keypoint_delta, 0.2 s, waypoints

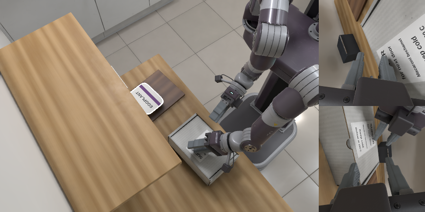R 155 1062 464, -64 36 -68, -24 -93 -27, 50. L 73 1074 351, -80 59 10, 57 80 -17, 30. Base. Camera 1194, -5 90 44, 100 5 0

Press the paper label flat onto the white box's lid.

R470481533512511499508504491 L494511500503501510502501506 B500500500
